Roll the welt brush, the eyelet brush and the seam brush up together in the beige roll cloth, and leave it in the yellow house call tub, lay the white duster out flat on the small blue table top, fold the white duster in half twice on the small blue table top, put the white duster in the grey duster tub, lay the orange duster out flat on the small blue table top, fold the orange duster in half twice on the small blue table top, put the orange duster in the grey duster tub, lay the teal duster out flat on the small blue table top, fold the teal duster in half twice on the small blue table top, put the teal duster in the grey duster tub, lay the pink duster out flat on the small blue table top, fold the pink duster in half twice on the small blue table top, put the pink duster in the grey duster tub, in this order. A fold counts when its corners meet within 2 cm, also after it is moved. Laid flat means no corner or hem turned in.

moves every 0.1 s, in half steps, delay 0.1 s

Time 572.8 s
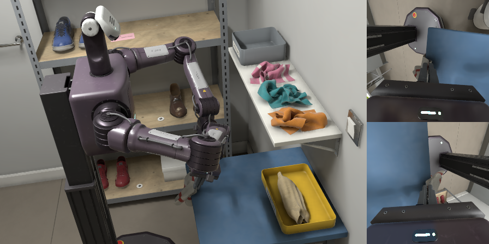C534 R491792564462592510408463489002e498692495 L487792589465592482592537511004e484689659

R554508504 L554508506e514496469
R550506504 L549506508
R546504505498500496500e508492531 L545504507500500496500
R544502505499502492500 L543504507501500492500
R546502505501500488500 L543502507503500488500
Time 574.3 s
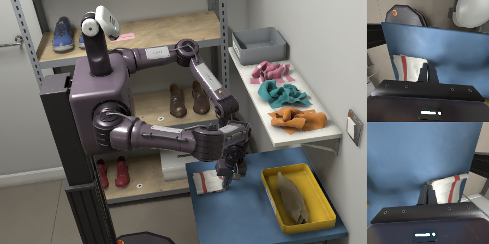C534 R516795567475596512403476489002e500690502 L512795592478596484596524511004e486687653

R478460501499500490500 L478462501501500488500
R475450503499500488500 L475452503502500486500e491462529
R481448506501500488500 L483450506502500486500e489462525
R491452509501500488500e497470490 L491454507503500488500
R497452512501500490500 L497454510503500490500
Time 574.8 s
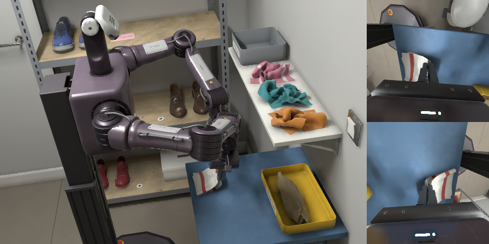C534 R511784568485598512402486489002e499683495 L508784593489598485598513512004e483678660

R500448516501500490500 L500452514501500490500
R498450520501500490500 L500452520501502490500
R499450522501500490500 L499452524501502490500
R499454524501500492500 L499454526501500492500
R499460528501500492500 L499458528501500492500
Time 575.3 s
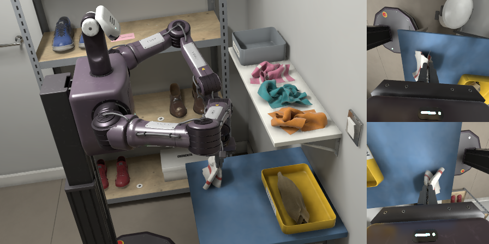C534 R511770573494599513401496489002e498676496 L508771598498599486599503511004e478670668

R498472530499500494500 L498466530501500494500
R500480532498500496500 L500472532
R503492539500500498500 L503478539
R509502545 L507482545
R511506544 L509488543e479490524
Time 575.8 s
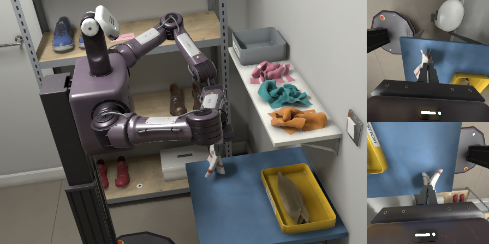C534 R512765582498599513401500489002e501675505 L509763607502599486599500511004e472666677

R510506535 L510490537e484490514
R504502519 L506494521
R500500502
hold
hold
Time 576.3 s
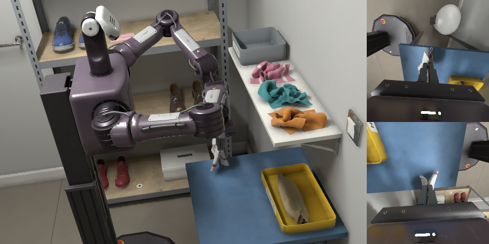C534 R514766589498599513401500489002e502676510 L511761614502599486599500511004e469665679

hold
hold
hold
hold
hold
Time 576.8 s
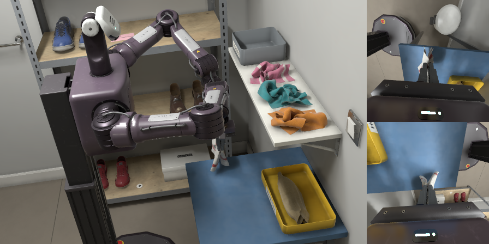C534 R514766589498599514401500489002e502676510 L511762614502599486599500511004e469665679

hold
hold
hold
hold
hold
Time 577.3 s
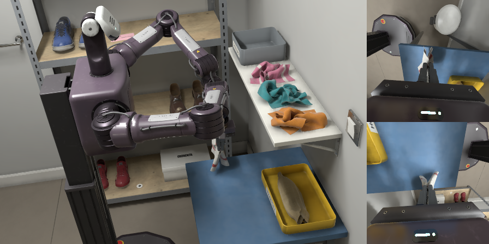C534 R514766589498599514401500489002e502676510 L511762614502599486599500511004e469665679

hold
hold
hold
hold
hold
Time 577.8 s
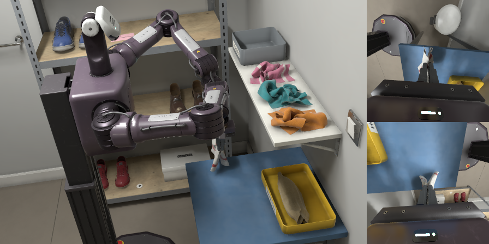C534 R514766589498599514401500489002e502676510 L511762614502599486599500511004e469665679

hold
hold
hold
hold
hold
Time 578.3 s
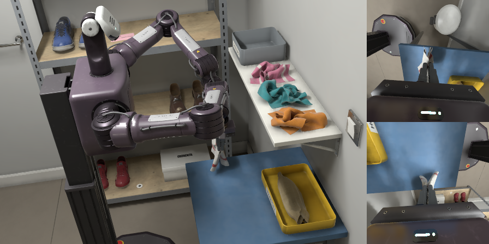C534 R514766589498599514401500489002e502676510 L511762614502599486599500511004e469665679

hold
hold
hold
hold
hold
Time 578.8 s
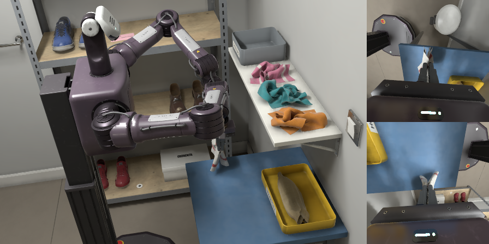C534 R514766589498599514401500489002e502676510 L511762614502599486599500511004e469665679

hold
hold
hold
R498502498e500494502 L498500500
R498506498 L498502500
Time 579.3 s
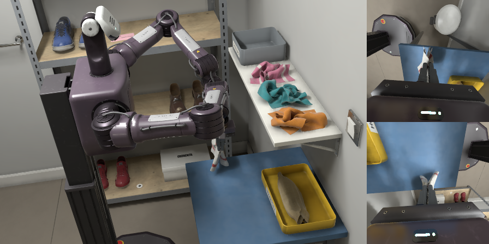C534 R514766589498599514401500489002e502675510 L511762614502599486599500511004e469665679

R498510496 L498506500
R498516496 L498510500
R498520496500500498500 L498514500
R498520496 L498514500
R498520496 L498512500
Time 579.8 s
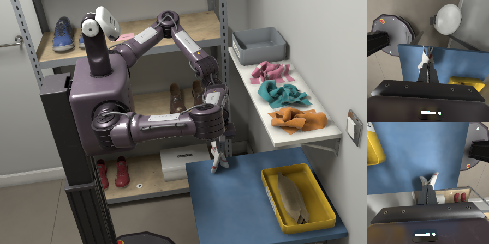C534 R514770589499599514401500488002e502677510 L511765614502599486599500512004e470667679

R496518496 L498510500
R496514496 L498508502
R498510496 L498504502
L498502500
hold
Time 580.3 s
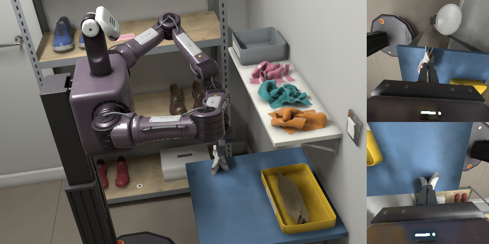C534 R514774589499599514401500488002e502679511 L511767614502599486599500511004e471668679

hold
hold
hold
hold
R498504496 L498500500
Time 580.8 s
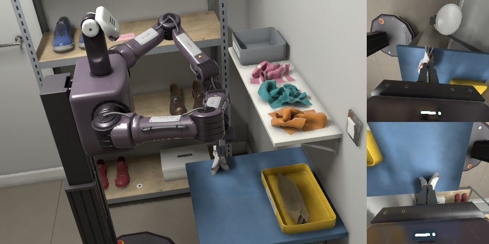C534 R514774589499599514401500488002e502679511 L511768614502599486599500511004e471668678

R498508496 L498502500
R498514496 L498508500
R498518496 L498512500
R498520496 L498514500
R498520498 L498516500
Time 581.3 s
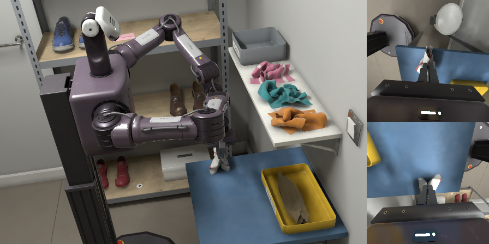C534 R514777589499599514401500489002e502681511 L511770614502599486599500511004e471670678

R498520498 L498516500
R498520498 L496514500
R498514498 L498510500500498500500
R498510496 L498504500
L498500500
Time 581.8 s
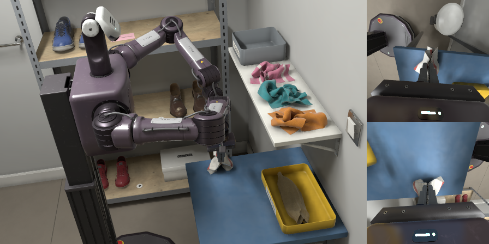C534 R514782589499599514401500488002e502684512 L511774614502599486599500512004e472672678

hold
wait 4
R498494496 L498492500
R498486496 L498488500
R498474496498500500500 L500480500e500484496
R498466496 L500472500
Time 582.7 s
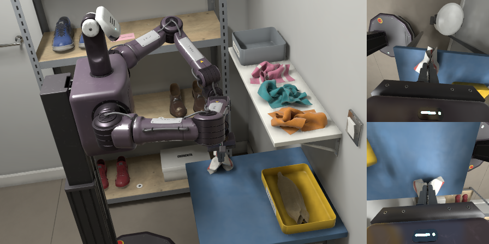C534 R514780589499599514401500488002e502682512 L511773614502599486599500512004e472671678

R500458496 L500468498
R500456496 L500468496
R502456496 L500468496
R502460496e498476502 L500472496502502500500
R502468496 L505478495
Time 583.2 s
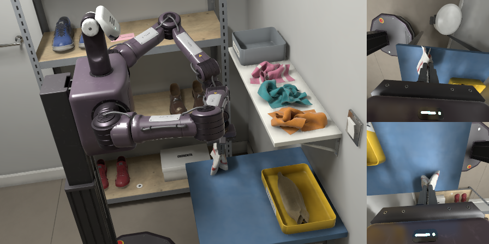C534 R515769589499599513401500488002e502676510 L512765613502599486599500512004e471666678

R505476493500498500500 L507484493500500500500
R510482485 L510488487
R519482478500500500500 L517490478
R523484473 L522492470
R526486467 L524492467
